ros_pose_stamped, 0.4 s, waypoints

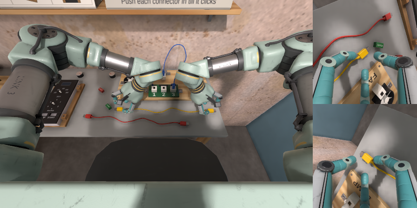R 425 -244 45, -1 -58 -82, 2 82 -58, 43, tips 0 -29 146, 26 14 146, -26 14 147. L 432 157 46, 1 58 -82, 2 82 58, 44, tips 0 30 146, 26 -14 147, -26 -15 147. Base. Head 0 54. Camera 99 0 519, 58 0 -82, 0 -100 0
right_pose: {position: {x: 0.4247, y: -0.2445, z: 0.0446}, orientation: {x: -0.008, y: -0.953, z: 0.303, w: 0.001}}
right_gripper: {position: 0.0429}
right_thumb: {thumb_x: 0.0000, thumb_y: -0.0294, thumb_z: 0.1463}
right_index: {index_x: 0.0256, index_y: 0.0145, index_z: 0.1461}
right_middle: {middle_x: -0.0257, middle_y: 0.0144, middle_z: 0.1465}
left_pose: {position: {x: 0.4320, y: 0.1574, z: 0.0462}, orientation: {x: 0.009, y: 0.953, z: 0.302, w: 0.001}}
left_gripper: {position: 0.0435}
left_thumb: {thumb_x: 0.0000, thumb_y: 0.0297, thumb_z: 0.1463}
left_index: {index_x: 0.0257, index_y: -0.0145, index_z: 0.1465}
left_middle: {middle_x: -0.0262, middle_y: -0.0148, middle_z: 0.1468}
base: {forward: 0.0000, left: 0.0000, turn_left: 0.000}
head: {pan: 0.001, tilt: 0.951}

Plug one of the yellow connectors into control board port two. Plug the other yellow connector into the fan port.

right_pose: {position: {x: 0.4207, y: -0.2458, z: 0.0371}, orientation: {x: -0.008, y: -0.946, z: 0.325, w: 0.001}}
right_gripper: {position: 0.0433}
right_thumb: {thumb_x: 0.0000, thumb_y: -0.0290, thumb_z: 0.1465}
right_index: {index_x: 0.0255, index_y: 0.0145, index_z: 0.1462}
right_middle: {middle_x: -0.0258, middle_y: 0.0146, middle_z: 0.1466}
left_pose: {position: {x: 0.4274, y: 0.1570, z: 0.0392}, orientation: {x: 0.009, y: 0.946, z: 0.324, w: 0.004}}
left_gripper: {position: 0.0432}
left_thumb: {thumb_x: 0.0000, thumb_y: 0.0294, thumb_z: 0.1464}
left_index: {index_x: 0.0259, index_y: -0.0137, index_z: 0.1468}
left_middle: {middle_x: -0.0260, middle_y: -0.0148, middle_z: 0.1469}
base: {forward: 0.0000, left: -0.0002, turn_left: 0.000}
head: {pan: -0.001, tilt: 0.949}
